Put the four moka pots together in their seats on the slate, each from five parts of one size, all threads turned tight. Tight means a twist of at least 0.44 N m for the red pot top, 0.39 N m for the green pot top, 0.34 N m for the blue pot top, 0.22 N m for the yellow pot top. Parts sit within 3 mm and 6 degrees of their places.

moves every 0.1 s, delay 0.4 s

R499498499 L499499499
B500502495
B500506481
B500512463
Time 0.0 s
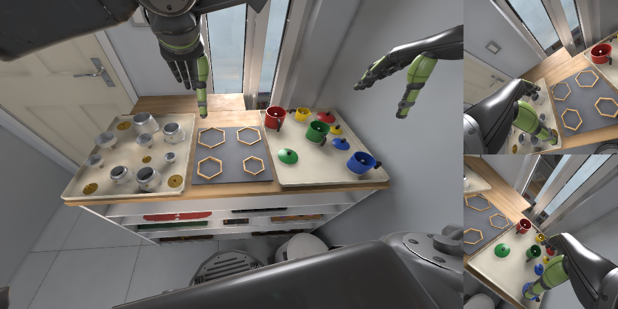C551 R583547332500600501479499598096t515488623i521606624m504606625r487607622l472604602e630544263 L482548331500600499522499402096t515512623i521394624m504394625r487393622l472396602e414515286

B500518448
B500521439
B500522436
B500520440
B500517450
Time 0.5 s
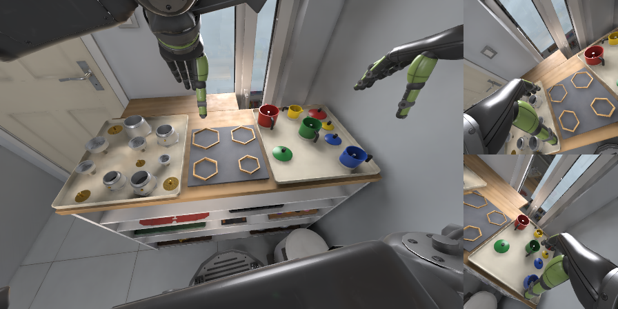C551 R583548331499600500479499598096t515488623i521606624m504606625r487607622l472604602e629544265 L482548330499600499522499402096t515512623i521394624m504394625r487393622l472396602e413515284

B500511466
B500505484
L500499499
R500500499
hold
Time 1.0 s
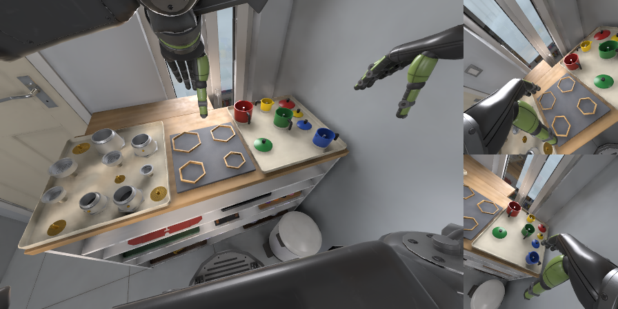C551 R584547332500600501479499598096t515488623i521606624m504606625r487607622l472604602e631544265 L482548331500600499522499402096t515512623i521394624m504394625r487393622l472396602e415515286

hold
hold
hold
hold
hold
